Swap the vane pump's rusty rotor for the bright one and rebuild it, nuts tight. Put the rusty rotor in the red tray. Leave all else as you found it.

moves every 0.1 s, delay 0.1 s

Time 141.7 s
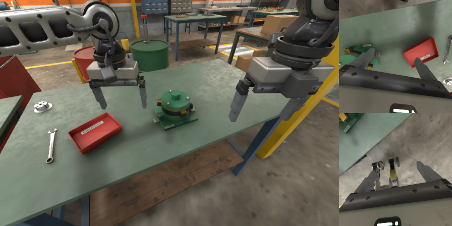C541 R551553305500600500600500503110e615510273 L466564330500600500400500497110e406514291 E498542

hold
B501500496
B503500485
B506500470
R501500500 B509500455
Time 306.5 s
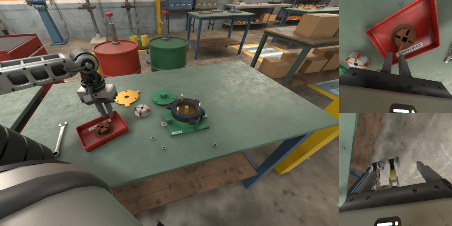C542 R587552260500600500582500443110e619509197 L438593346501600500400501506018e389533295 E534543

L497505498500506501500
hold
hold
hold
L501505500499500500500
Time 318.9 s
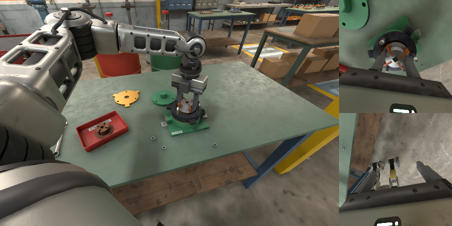C542 R587553260500600500582500443110e619510197 L517584350501600500587499451049e447519335 E534543

L500506500
L500506500
L500506500
L500506500
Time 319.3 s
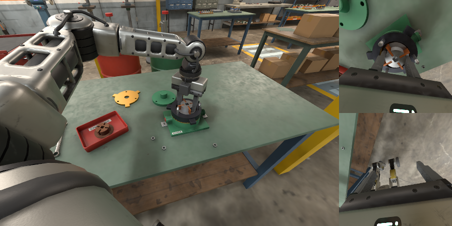C542 R587553260500600500582500443110e619510197 L517586351501600500587499451049e447520336 E534543

L500506500
L500506500
L500506500
L500506500
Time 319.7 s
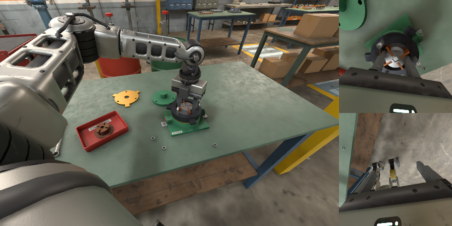C542 R587553260500600500582500443110e619510197 L517589351501600500587499451049e447521336 E534543

L500506500
L500504500
L500504500500500500500
L500503500
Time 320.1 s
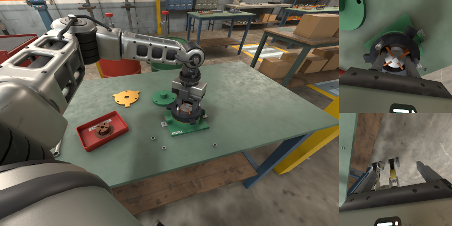C542 R587553260500600500582500443110e619510197 L517590351500600500587500451049e448522336 E534543

L500500500
L500499500
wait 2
L500500500500500500510
L500500500500500500504
hold
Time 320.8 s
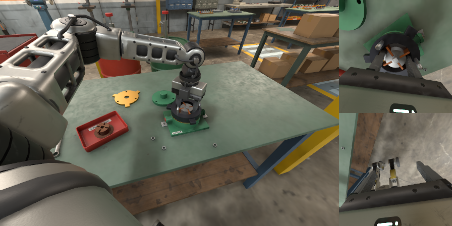C542 R587553260500600500582500443110e619510197 L517590351500600500587500451055e448522336 E534543

hold
L500498500
L500492500
L500484500
L500475500
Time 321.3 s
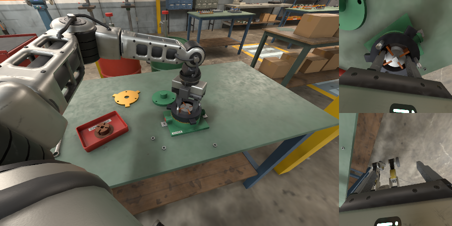C542 R587553260500600500582500443110e619510197 L517588350500600500587500451053e448521336 E534543

L499470501500499500500
L495472503500497500500
L489477508500493500522
L478487517500487500500
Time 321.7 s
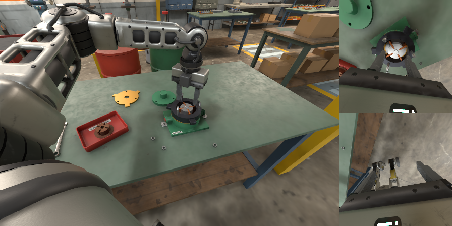C542 R587553260500600500582500443110e619510197 L516577351500600500588500453053e446517335 E534543

L468496524500482500500e477498495
L462499528500478500500
L459501530500476500500
L459506531500476501500
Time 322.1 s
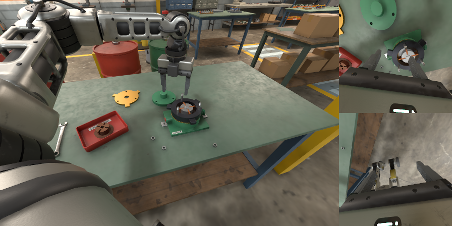C542 R587553260500600500582500443110e619510197 L504573361500600500597500477075e437516333 E534543

L459511530500476501500
L460515529500476500500
L461518529500477500500
L462519529501478500500
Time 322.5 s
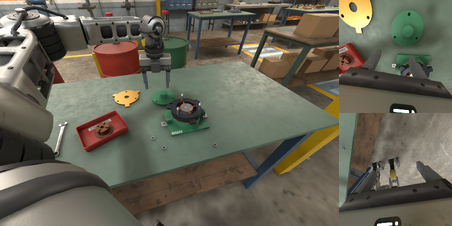C542 R587552260500600500582500443110e619510197 L485577374500600500599500514075e428520331 E534543

L462519528501478501500
L461519528500477501500e498506500
L462520528500478500500e501506501
L465521527501480500500e504507502
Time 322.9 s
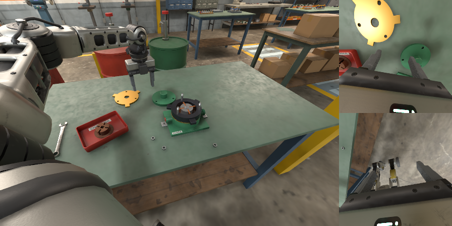C542 R587553260500600500582500443110e619510197 L468586387499600500588501547075e425523330 E534543

L469520523501482500500
L478515517500486500500
L486510511500491500500
L494505505
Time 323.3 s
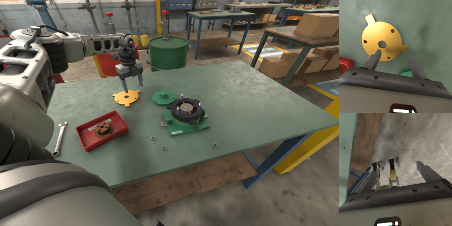C542 R587552260500600500582500443110e619510197 L455594397500600500572500569075e428527331 E534543

L498501501
hold
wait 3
L501500500
hold
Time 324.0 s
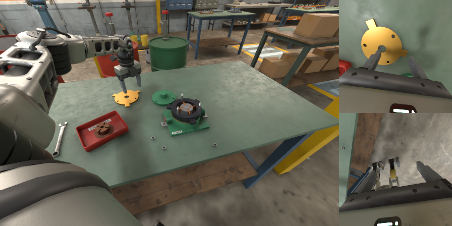C542 R587552260500600500582500443110e619510197 L453595398500600500570500571075e428527332 E534543

hold
hold
L500506500
L500512500
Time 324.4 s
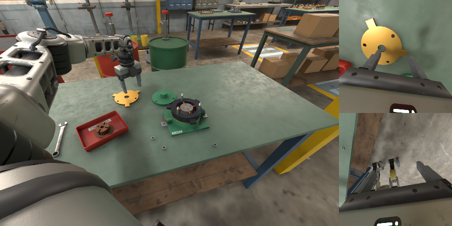C542 R587552260500600500582500443110e619510197 L453595398500600500570500571075e429527332 E534543

L500514501
L500513500
L500510500
L500507500
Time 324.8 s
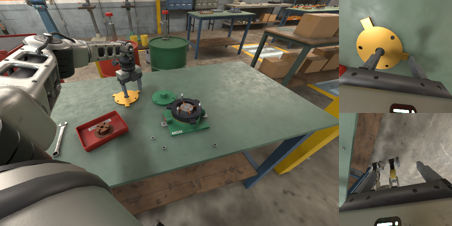C542 R587552260500600500582500443110e619510197 L453601398500600500570500571075e430530332 E534543

L500504500
hold
hold
hold
L500500500500500500460
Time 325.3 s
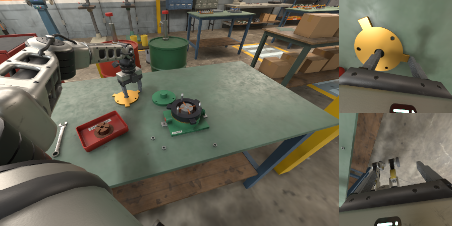C542 R587552260500600500582500443110e619510197 L453603398500600500570500571075e430531332 E534543

L500501500500500500460
L500501500500500500460
L500501500500500500460
L500501500500500500460
L500500500
L500496500
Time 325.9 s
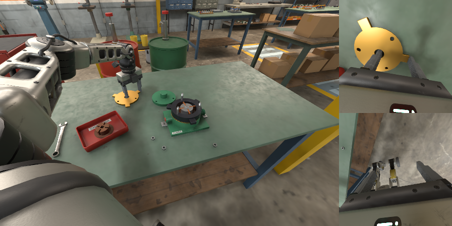C542 R587552260500600500582500443110e619510197 L453603398500600500570500571071e430531332 E534543

L500490500
L500478500
L502467499
L507465496
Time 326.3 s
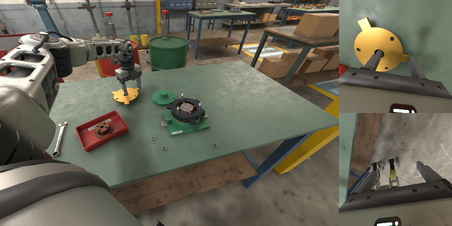C543 R587552260500600500582500443110e619510197 L453597398500600501570499571071e429529331 E534543

L514467492
L526471485
L537474479
L541475476
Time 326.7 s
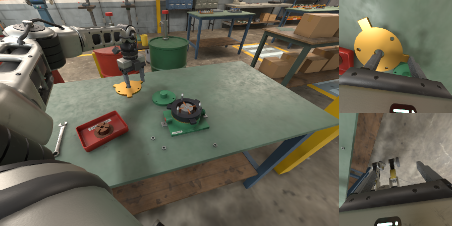C543 R587552260500600500582500443110e619509197 L462585394500600501570499571071e427524330 E534543

L542475476e509486502
L543476476e513485503
L544478475
L545484474
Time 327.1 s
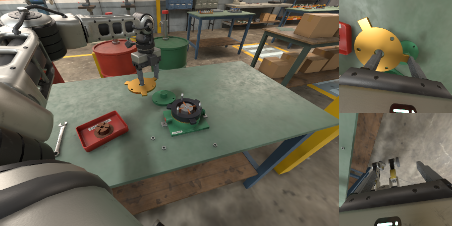C543 R587552260500600500582500443110e619510197 L481575383500600501570499572071e429519331 E534543

L546490474
L546495474
L546498474
L546499474
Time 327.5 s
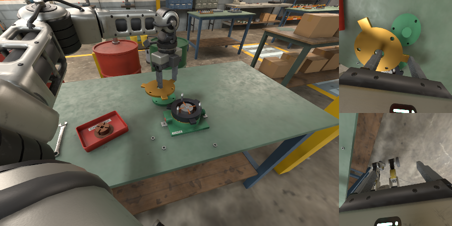C543 R587552260500600500582500443110e619510197 L501572372500600501570499572071e438516333 E534543

L545498474e534493504
L541498476e532493502
L535499480
L522503486
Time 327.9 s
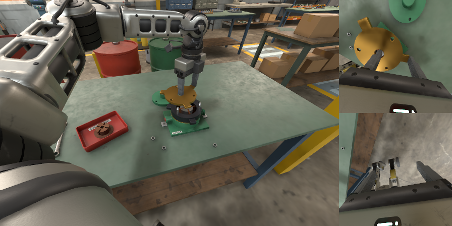C543 R587553260500600500582500443110e619510197 L520573361500600501570499571071e451514335 E534543

L511505493
L503503498
L500499499
hold
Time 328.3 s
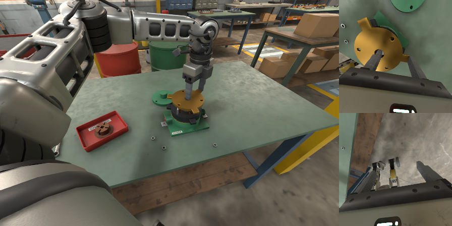C543 R587553260500600500582500443110e619510197 L525576358500600501570499571071e457514335 E534543

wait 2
L499499499
L498501498498500501500
L498503498
L499503499
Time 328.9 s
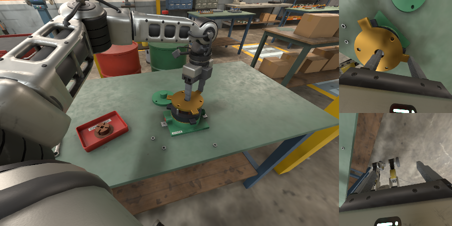C543 R587553260500600500582500443110e619510197 L524577358500600500570500571071e456515335 E534543

L499503499
L500503499
L500503499499500501500
L500503499
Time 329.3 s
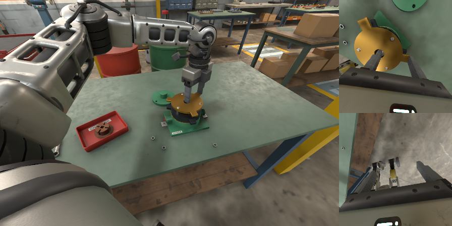C543 R587553260500600500582500443110e619510197 L524579358500600500570500571071e456516335 E534543

L500503499
L499503499
L499503499
L500503499
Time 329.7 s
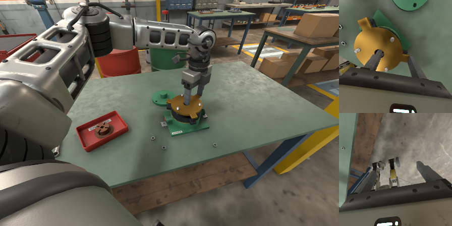C543 R587553260500600500582500443110e619510197 L524582358500600500570501571071e456517335 E534543

L500503499
L500503499
L500503499
L499502499
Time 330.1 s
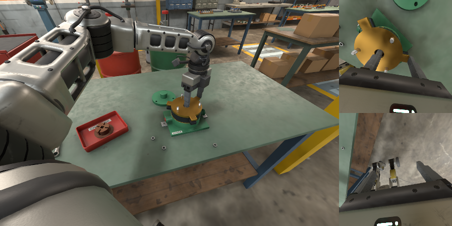C543 R587553260500600500582500443110e619510197 L524584358500600500570501571071e457518336 E534543

hold
hold
L499500499
L499499499
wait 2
L499499499500500501510
L499500499500500501504
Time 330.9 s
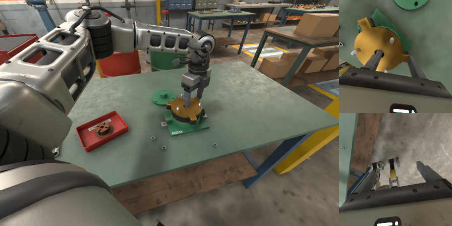C543 R587553260500600500582500443110e619510197 L524584358500600499570501571071e457518336 E534543

hold
L501499501
L500493500
L500485500
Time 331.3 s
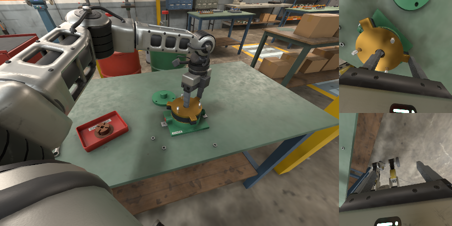C542 R587553260500600500582500443110e619510197 L524584358499600499570501571075e457518336 E534543

L499477501
L497475504500502500480
L490481510499505499500
L482490517499508500500
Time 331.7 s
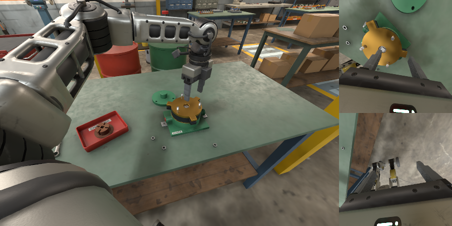C542 R587553260500600500582500443110e619510197 L524575359499600500571501570058e456515335 E534543

L475496525500512500500
L471499529500515500500
L468503531500516500500
L468508530500516500500
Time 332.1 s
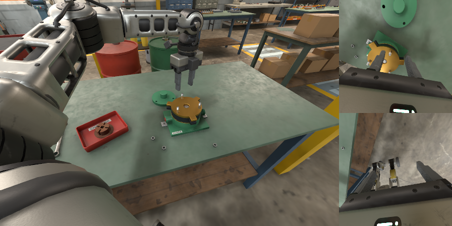C542 R587553260500600500582500443110e619510197 L513572369499600499582501557055e450516335 E534543

L470517528500515500500
L473525526501514500500
L476529523501512500500
L480528519500511500500
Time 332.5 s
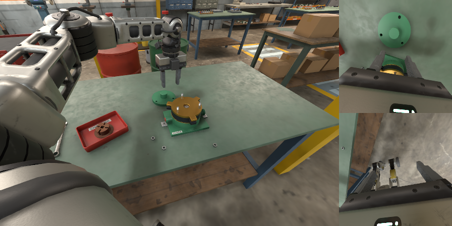C542 R587553260500600500582500443110e619510197 L500579381499600499593501537055e446520336 E534543

L485522514500508500500
L491514509501505500500
L496506505
hold
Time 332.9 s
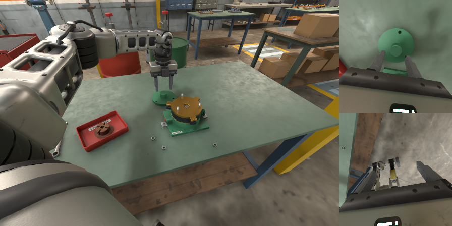C542 R587553260500600500582500443110e619510197 L493589388499600499597501525055e445525336 E534543

hold
hold
L501505500e502498500
L501511501500500499500
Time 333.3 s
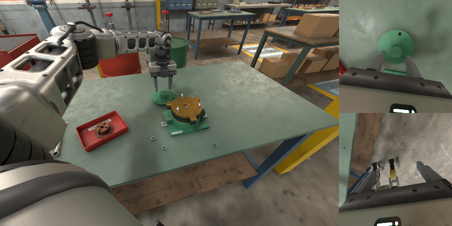C542 R587553260500600500582500443110e619510197 L493590388499600500597501524055e445525336 E534543

L501516501
L500519500
L500516500
L500512500
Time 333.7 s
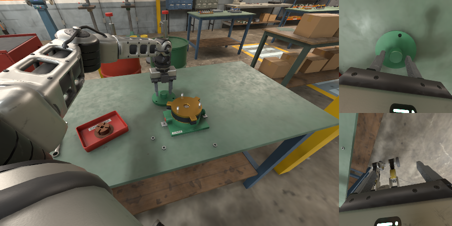C542 R587552260500600500582500443110e619510197 L493597388500600499597500524055e446527336 E534543

hold
L500502500
hold
hold
L500500500500500500460
